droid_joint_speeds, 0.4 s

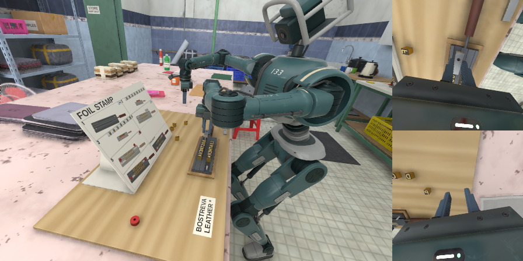R joints 102 62 -105 103 -86 85 40, 452 -320 119, 0 0 -100, 0 -100 0, 32. L joints 87 15 -94 110 -94 86 -11, 350 -10 81, 0 0 -100, -96 28 0, 17. Torso joints 300. Base. Camera 478 714 480, -9 -87 -48, -100 7 6

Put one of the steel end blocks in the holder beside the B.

[0.00, 0.00, 0.00, 0.00, 0.00, 0.00, 0.00, 0.71, 0.00, 0.02, 0.00, -0.02, -0.01, -0.01, -0.01, 0.92, 0.000, 0.000, 0.000, 0.000]
